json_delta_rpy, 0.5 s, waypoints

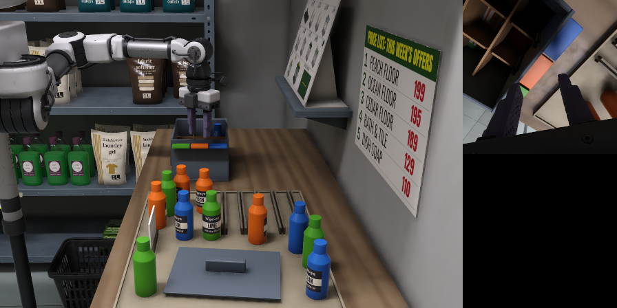R 618 282 165, 0 0 -100, 78 -63 0, 42. Base. Camera 668 -1062 587, 3 94 -34, 100 -3 1

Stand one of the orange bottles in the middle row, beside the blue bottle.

{"arm": {"position": {"x": -40.8, "y": -170.6, "z": -11.6}, "rotation": {"roll": -0.1, "pitch": 0.1, "yaw": 5.5}}}
